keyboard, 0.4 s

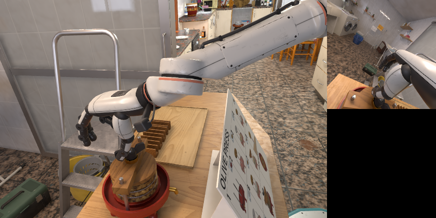R -181 341 456, -32 94 13, -87 -34 36, 75, tips 23 16 177, 34 112 178, 9 112 178, -14 57 94, -30 55 85. Base. Camera 555, -3 47 88, 100 7 0

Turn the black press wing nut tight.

> d1 r1 s3 l1 x17 thumb -2 5 -1
